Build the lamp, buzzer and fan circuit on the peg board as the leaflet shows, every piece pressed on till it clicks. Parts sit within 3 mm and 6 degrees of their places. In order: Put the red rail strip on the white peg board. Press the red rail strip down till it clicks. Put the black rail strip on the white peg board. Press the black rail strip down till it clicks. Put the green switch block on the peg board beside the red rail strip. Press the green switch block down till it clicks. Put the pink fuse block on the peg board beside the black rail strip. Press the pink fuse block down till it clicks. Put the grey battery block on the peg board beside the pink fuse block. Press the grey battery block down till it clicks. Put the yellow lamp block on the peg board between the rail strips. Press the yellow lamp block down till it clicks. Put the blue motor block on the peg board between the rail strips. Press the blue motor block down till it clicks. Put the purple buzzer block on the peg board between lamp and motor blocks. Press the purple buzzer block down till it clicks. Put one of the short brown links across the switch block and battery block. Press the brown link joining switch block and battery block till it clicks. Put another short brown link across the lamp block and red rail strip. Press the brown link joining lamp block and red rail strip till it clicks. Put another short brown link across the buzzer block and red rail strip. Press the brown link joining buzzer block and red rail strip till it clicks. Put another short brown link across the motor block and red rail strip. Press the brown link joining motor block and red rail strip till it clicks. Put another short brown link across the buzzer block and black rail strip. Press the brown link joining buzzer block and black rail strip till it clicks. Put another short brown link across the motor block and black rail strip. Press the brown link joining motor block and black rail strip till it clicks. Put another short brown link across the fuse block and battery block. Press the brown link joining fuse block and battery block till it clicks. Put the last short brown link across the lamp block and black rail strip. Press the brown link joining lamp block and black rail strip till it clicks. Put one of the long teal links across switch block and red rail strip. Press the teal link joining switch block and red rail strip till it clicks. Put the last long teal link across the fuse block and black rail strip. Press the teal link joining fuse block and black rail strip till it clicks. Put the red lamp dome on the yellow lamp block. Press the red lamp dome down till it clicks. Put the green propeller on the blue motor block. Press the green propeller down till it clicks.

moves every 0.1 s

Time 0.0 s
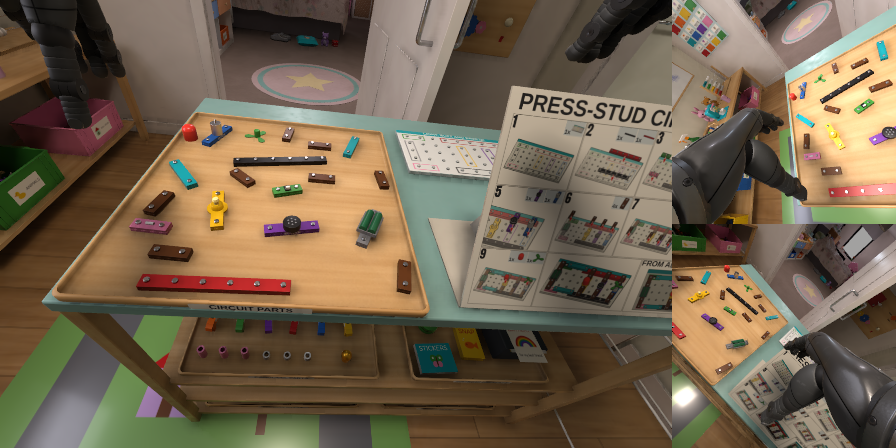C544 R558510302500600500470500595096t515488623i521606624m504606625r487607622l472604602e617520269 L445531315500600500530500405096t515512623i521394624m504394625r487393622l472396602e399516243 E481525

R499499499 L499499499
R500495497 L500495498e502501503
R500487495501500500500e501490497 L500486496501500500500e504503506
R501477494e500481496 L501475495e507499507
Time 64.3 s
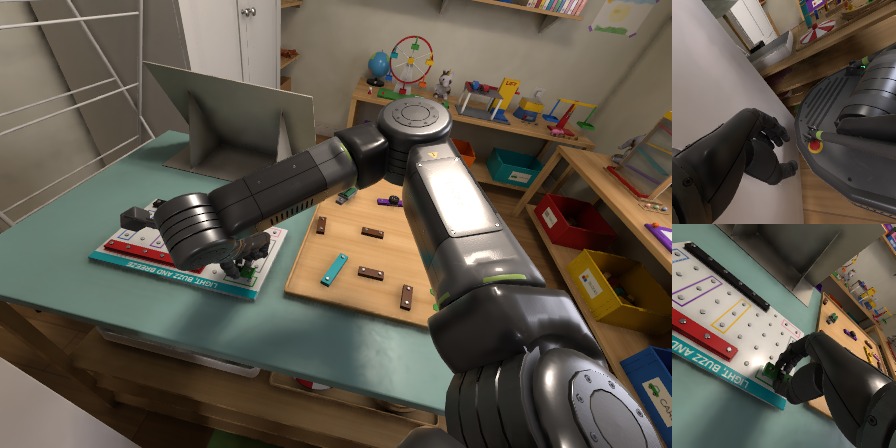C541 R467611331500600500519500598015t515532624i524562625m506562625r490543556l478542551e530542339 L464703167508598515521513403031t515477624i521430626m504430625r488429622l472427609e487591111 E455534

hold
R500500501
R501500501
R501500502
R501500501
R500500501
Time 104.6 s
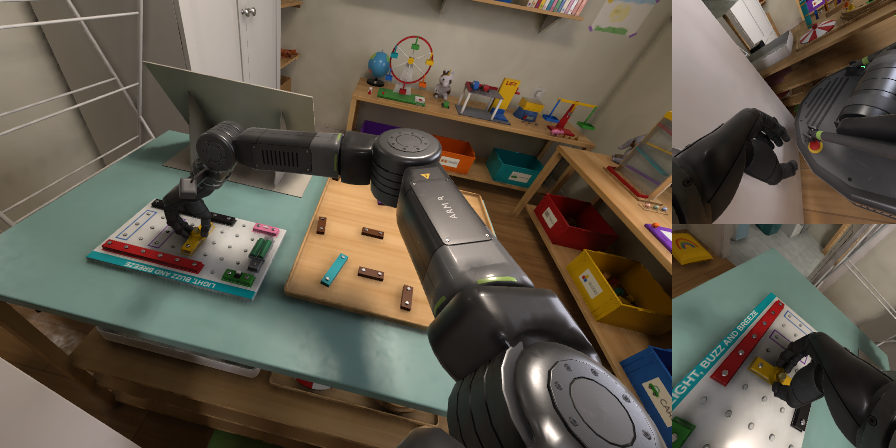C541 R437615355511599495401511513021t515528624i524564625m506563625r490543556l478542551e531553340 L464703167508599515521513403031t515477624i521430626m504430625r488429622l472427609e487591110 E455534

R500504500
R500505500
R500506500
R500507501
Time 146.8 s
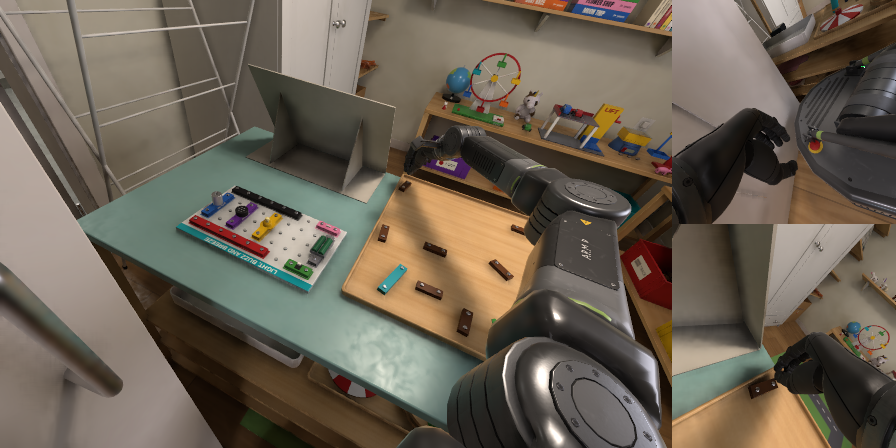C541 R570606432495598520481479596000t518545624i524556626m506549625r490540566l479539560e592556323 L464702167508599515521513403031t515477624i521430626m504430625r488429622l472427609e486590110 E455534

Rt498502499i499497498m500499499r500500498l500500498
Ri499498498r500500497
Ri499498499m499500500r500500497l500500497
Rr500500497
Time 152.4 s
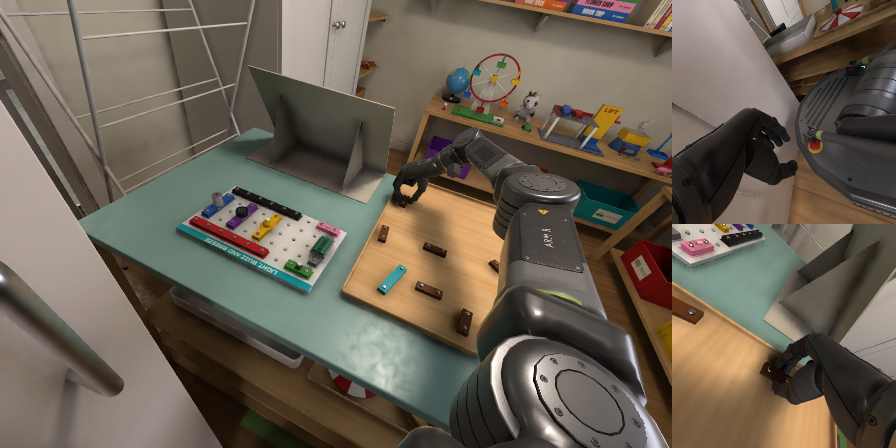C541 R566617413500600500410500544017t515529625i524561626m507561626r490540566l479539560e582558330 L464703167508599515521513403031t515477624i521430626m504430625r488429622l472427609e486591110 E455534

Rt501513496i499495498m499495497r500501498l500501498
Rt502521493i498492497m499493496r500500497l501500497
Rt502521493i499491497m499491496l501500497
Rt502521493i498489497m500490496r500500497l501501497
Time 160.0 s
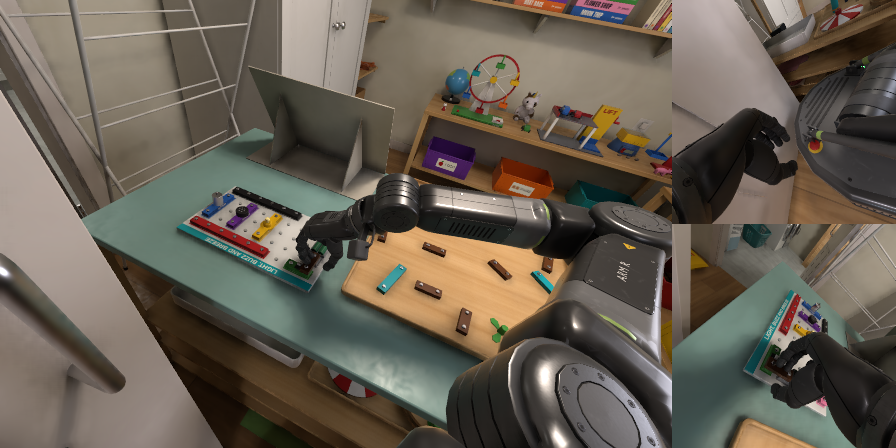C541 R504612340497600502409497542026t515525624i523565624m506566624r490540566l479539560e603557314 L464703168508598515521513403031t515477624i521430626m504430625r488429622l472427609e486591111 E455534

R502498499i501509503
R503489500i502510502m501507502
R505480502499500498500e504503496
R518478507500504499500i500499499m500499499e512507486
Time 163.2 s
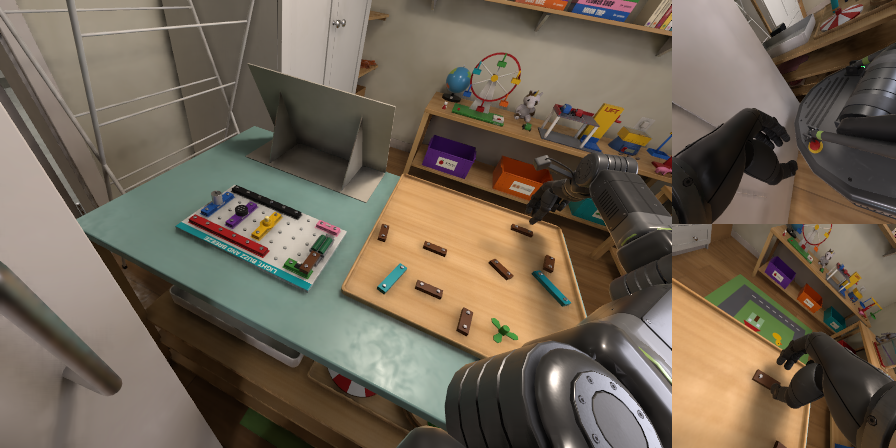C541 R648605392500600500544500590030t515525624i524570626m507570625r490540566l479539560e614562296 L464702167508599515521513403031t515477624i521430626m504430625r488429622l472427609e486590110 E455534

hold
hold
hold
R498499501
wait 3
R499504498
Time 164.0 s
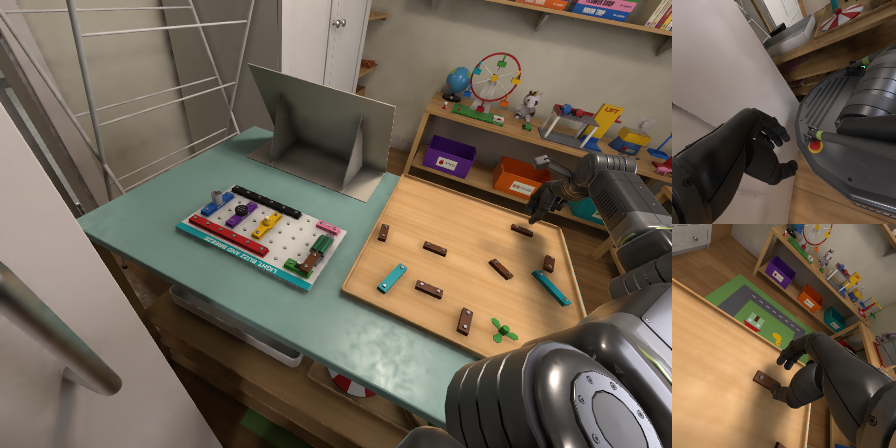C541 R648605392500600500544500590030t515525624i524570626m507570625r490540566l479539560e614562296 L464702167508599515521513403031t515477624i521430626m504430625r488429622l472427609e486590110 E455534

R500511497
R500518498
R500520499
R499518500
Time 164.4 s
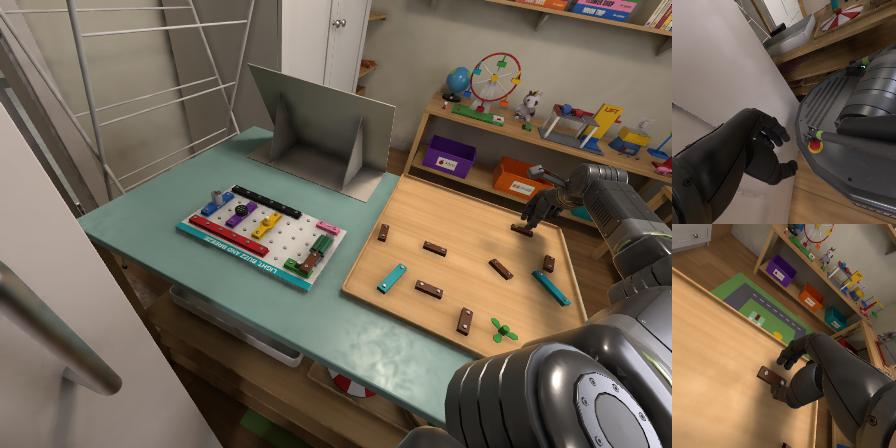C541 R648611392500600500544500590030t515525624i524570626m507570625r490540566l479539560e614563295 L464702167508599515521513403031t515477624i521430626m504430625r488429622l472427609e486590110 E455534

R499513499500501499500t500502500i500496500m500498500
R499508500t500505500i500494500m500495500
R499503500i500494500
Rt500505500i500494500m500495500
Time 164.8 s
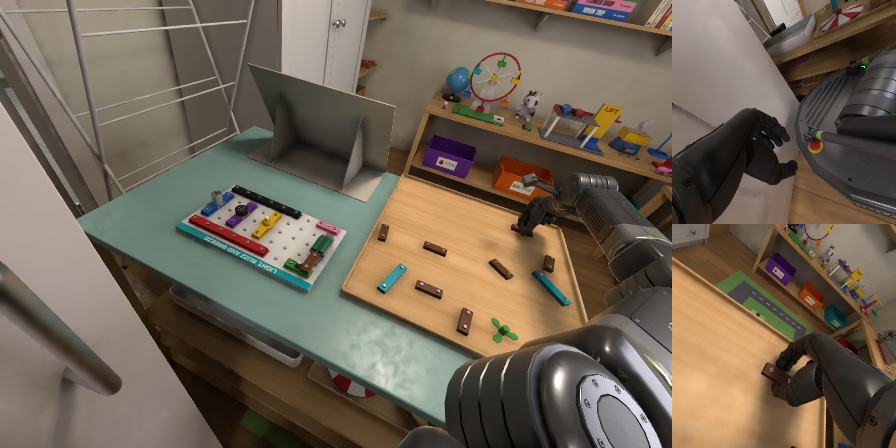C541 R649617392500600500545500589023t515527624i524565626m507567625r490540566l479539560e614564295 L464702167508599515521513403031t515477624i521430626m504430625r488429622l472427609e486590110 E455534

Rt500504500i500494500m500495500
Rt500504500i500493500m500495500
Rt500499500i500499499m500498500
Rt501509498i499495498m500498499r500500499l500500499
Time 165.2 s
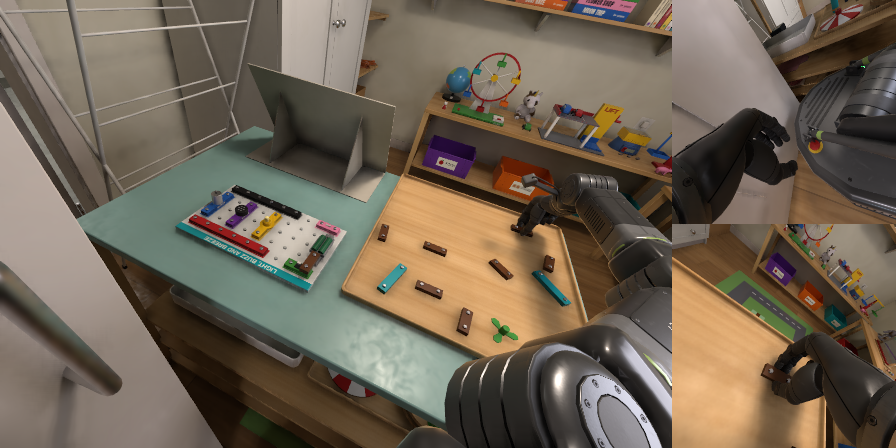C541 R649617392500600500545500589017t515529625i525560626m507562626r490540566l479539560e614564295 L464702167508599515521513403031t515477624i521430626m504430625r488429622l472427609e486590110 E455534

Rt502517495i498493497m499495497r500500497l500500498
Rt502523492i498490496m499492496l501500497
Ri498489496r500500497
Ri498488496m500491496r500500497l501501497
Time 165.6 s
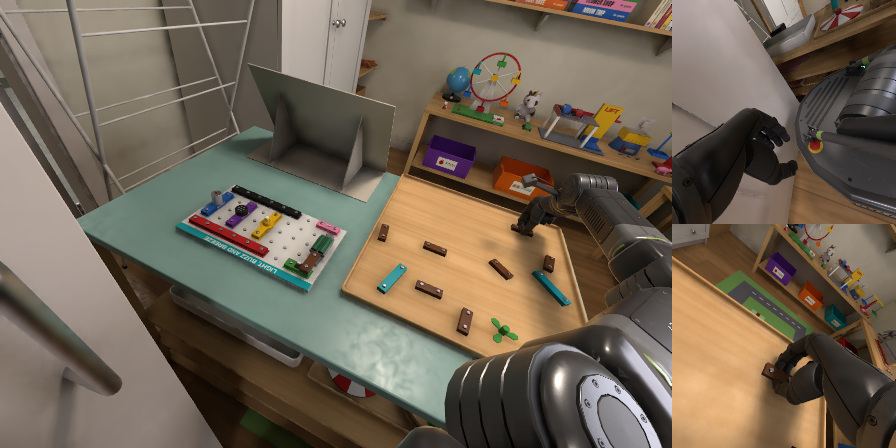C541 R649617392500600500545500589015t515532624i524561625m506562625r491540563l479539557e614564295 L464702167508599515521513403031t515477624i521430626m504430625r488429622l472427609e486590110 E455534

Rt502520493
Rr499500497l500500498
R499493500r499500497l500500498
R499483499e501501498
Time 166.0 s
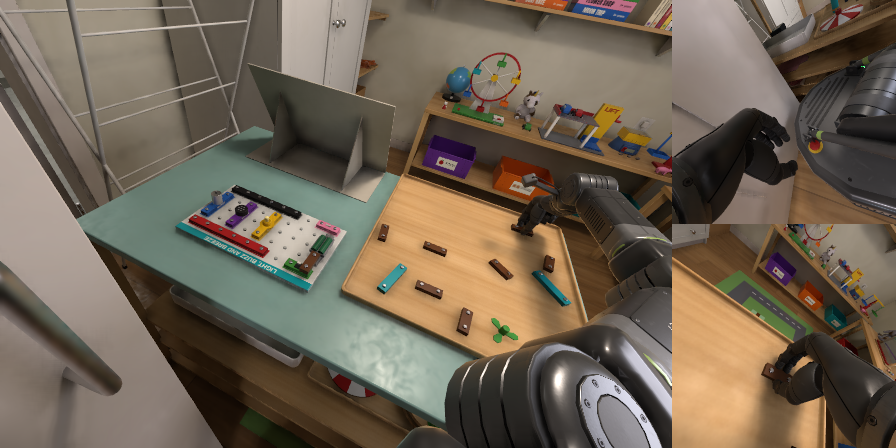C541 R649616392500600500545500589015t515531624i524560626m507562625r490540559l479539554e614564295 L464702167508599515521513403031t515477624i521430626m504430625r488429622l472427609e486590110 E455534

R489472498r500501498l500501498
R474463495
R457467492500494500500
R445480489500484500500r500501499l500501499
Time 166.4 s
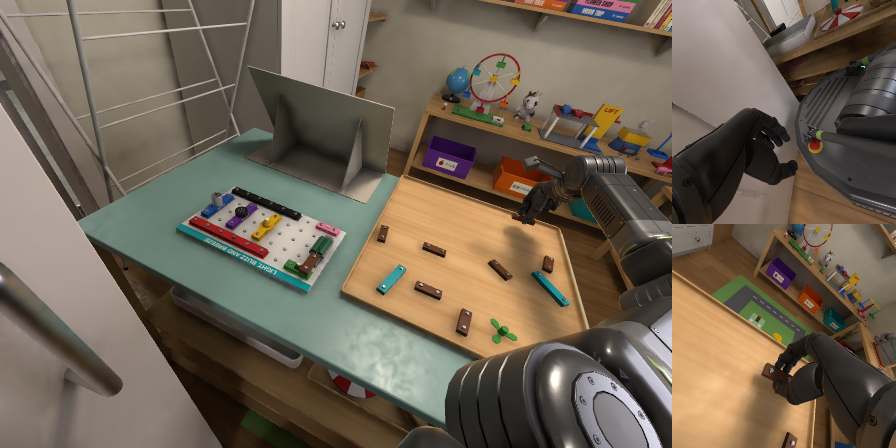C541 R642606391500600500544500590015t515531624i524560626m507562625r490541558l479540552e616563291 L464703167508599515521513403031t515477624i521430626m504430625r488429622l472427609e485591110 E455534

R437492488500478500500
R433498488500479500500e505507484
R431500487499482501500t503520493r500501499l500501499e503506489
R432500487499483501500e502504492
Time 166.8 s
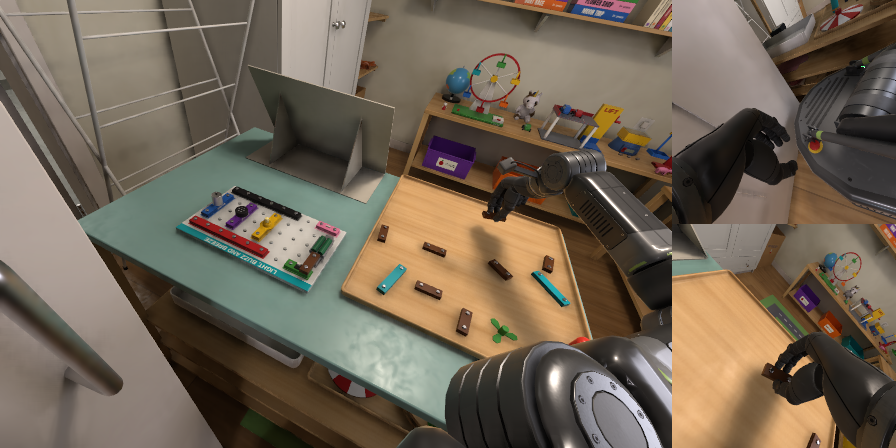C541 R613602385501600500516499599015t515531624i524560626m507562625r490542557l478542551e619565284 L464702167508599515521513403031t515477624i521430626m504430625r488429622l472427609e486591110 E455534

R433500487499483501500e501502496
R431500487500483501500e500500500
R431500487500483500500e498500506
R433499488499483500500e497499510
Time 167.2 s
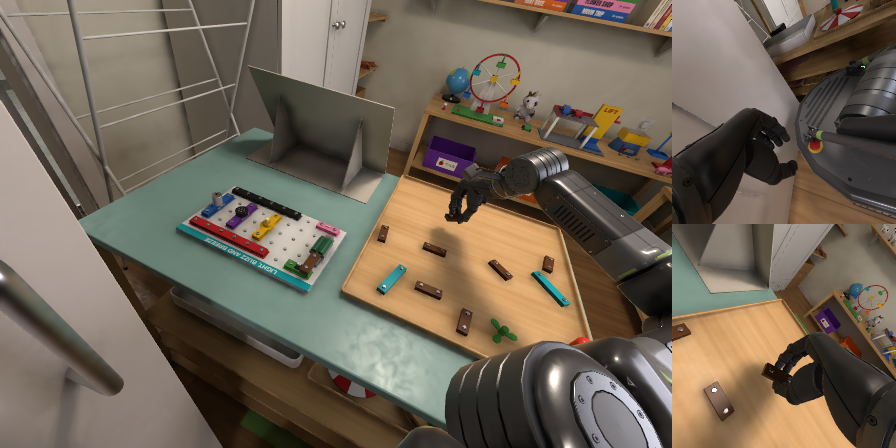C541 R589603380500600501495499600015t515531624i524560626m507562625r490542556l478542551e619565284 L464703167508599515521513403031t515477624i521430626m504430625r488429622l472427609e486591110 E455534

R433499488499483501500e496498513
R432499487500483501500e494496517
R432500487500483500500e492496521
R433499488500484500500e489495526
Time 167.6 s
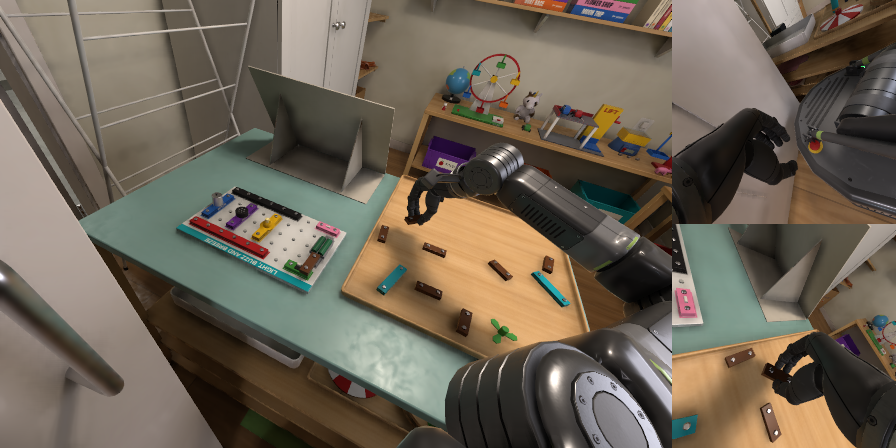C541 R558603374501600500468500595015t515531624i524560626m507562625r490542556l478542551e616564292 L464703167508599515521513403031t515477624i521430626m504430625r488429622l472427609e486591110 E455534

R433499488499484501500e486494529
R432499487500483501500
R433500487500483500500
R433499487500483500500
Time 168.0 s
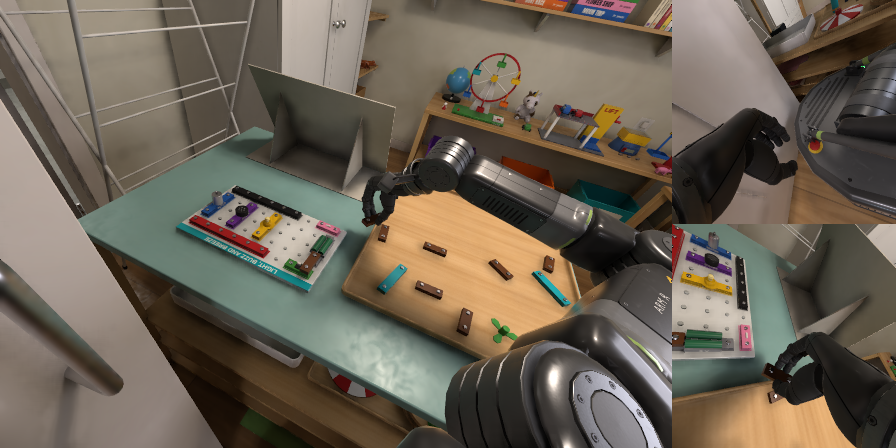C541 R531602368500600500447500585015t515531624i524560626m507562625r490542556l478542551e609560305 L464702167508599515521513403031t515477624i521430626m504430625r488429622l472427609e486590110 E455534

R434499487500484500500
R433499487500484500500
R434499487500484501500
R434499488500484501500
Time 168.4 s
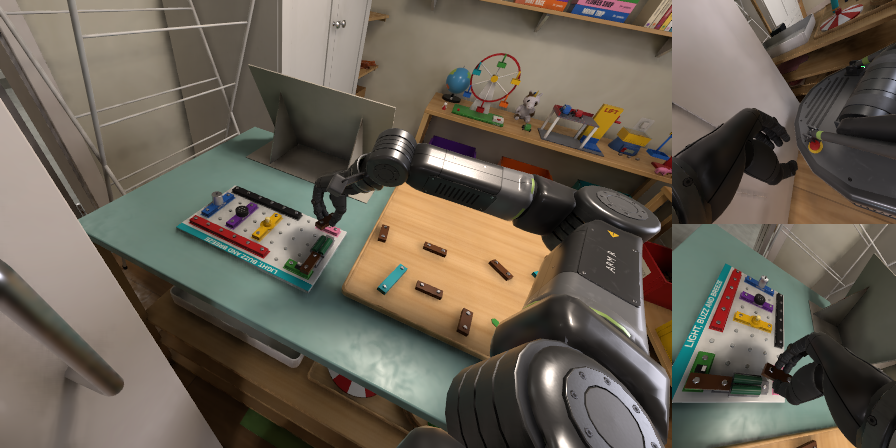C541 R504602363500600500429500570015t515531624i524560626m507562625r490542556l478542551e596555320 L464702167508599515521513403031t515477624i521430626m504430625r488429622l472427609e486590110 E455534

R434499487500482500500e456487533
R435499487500479500500e454486529
R441501489500481500500
R448506490500488501500
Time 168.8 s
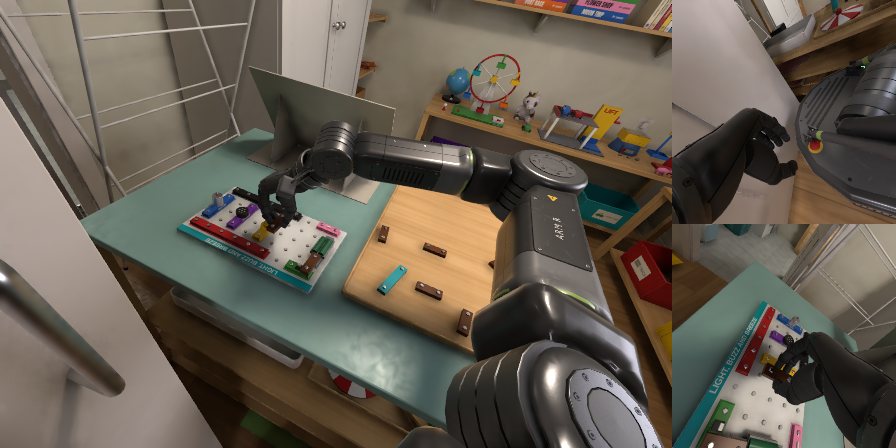C541 R478603358501600500412501548015t515531624i524560626m507562625r490542556l478542551e576551333 L464703167508599515521513403031t515477624i521430626m504430625r488429622l472427609e486591110 E455534

R462509493500495501500
R478513496
R490512499
hold
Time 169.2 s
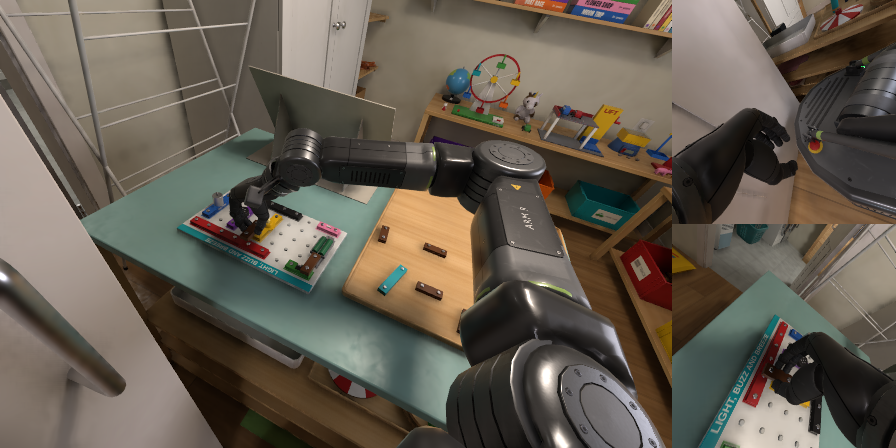C541 R468607356500600500410500544015t515531624i524560626m507562625r490542556l478542551e567551337 L464703167508599515521513403031t515477624i521430626m504430625r488429622l472427609e487591110 E455534

hold
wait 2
R500500500
hold
R501500500
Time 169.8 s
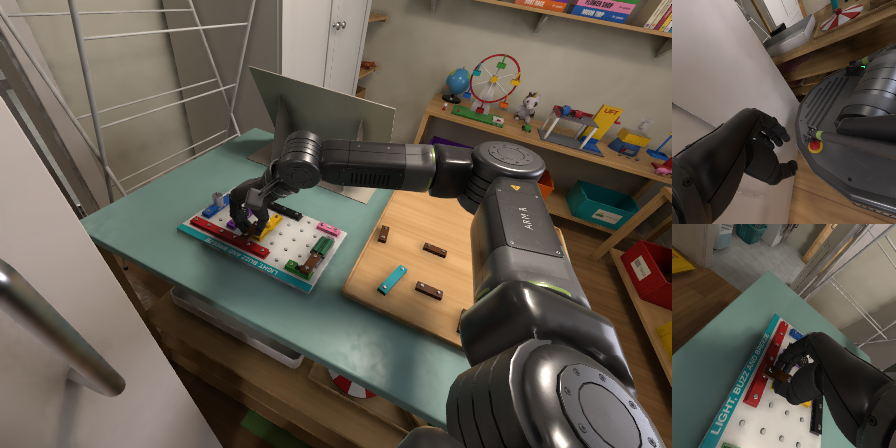C541 R467608356500600500410500544015t515531624i524560626m507562625r490542556l478542551e567552337 L464703167508599515521513403031t515477624i521430626m504430625r488429622l472427609e487591110 E455534

R500500500
hold
hold
R500501501501501500500
R500503502501502501500
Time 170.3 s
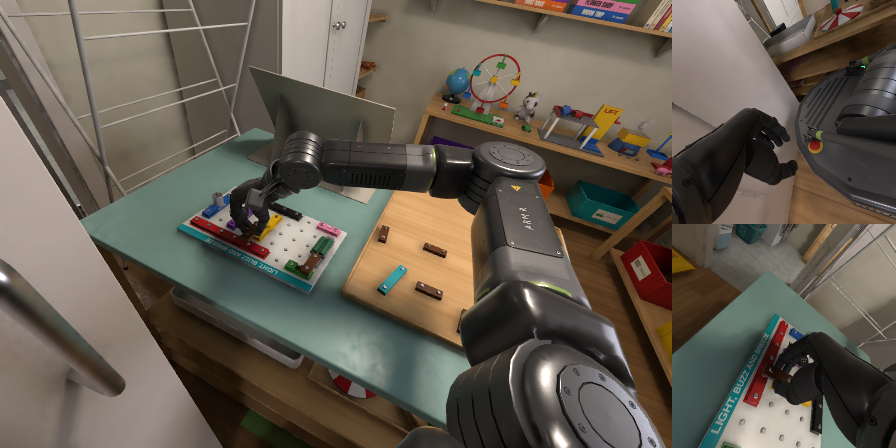C541 R468609356500600500410500545015t515531624i524560626m507562625r490542556l478542551e567552337 L464703167508599515521513403031t515477624i521430626m504430625r488429622l472427609e487591110 E455534

R500507501
R500509501
R499508500
R499505500
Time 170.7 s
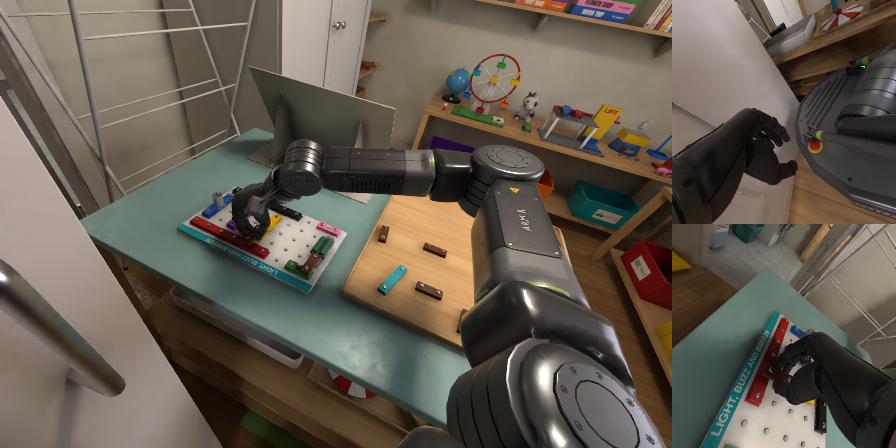C541 R468612356499600501411499546015t515531624i524560626m507562625r490542556l478542551e568553337 L464703167508599515521513403031t515477624i521430626m504430625r488429622l472427609e487591110 E455534

R499505500
R499505500
R499504500
R499503500
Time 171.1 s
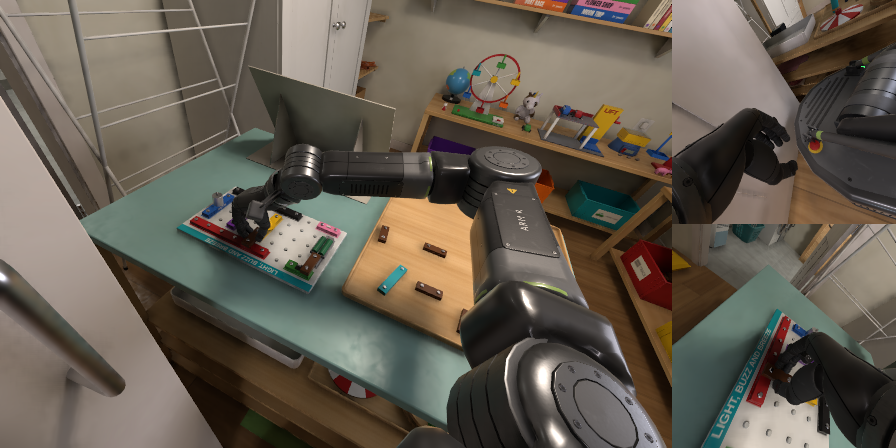C541 R468613356499600501411498546015t515531624i524560626m507562625r490542556l478542551e567553337 L464703167508599515521513403031t515477624i521430626m504430625r488429622l472427609e487591110 E455534

hold
hold
R499501500499500499500t503516495i498491497m499493497
R499500500t501505499i499497499m500498499
Rt500499500i500501500m500501500
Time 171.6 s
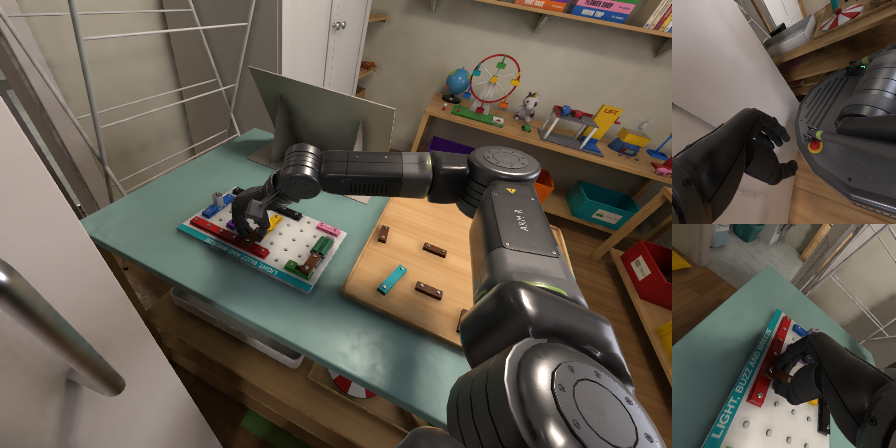C541 R468613356499600500411499546015t515531624i524561626m507562625r490542556l478542551e567553337 L464703167508599515521513403031t515477624i521430626m504430625r488429622l472427609e486591110 E455534

R500500500500500499500t500499500i500501500m500501500
Rt500499500i500502500m500502500
Rt500498500i500502500m500502500
Rt500497500i500503500m500503500
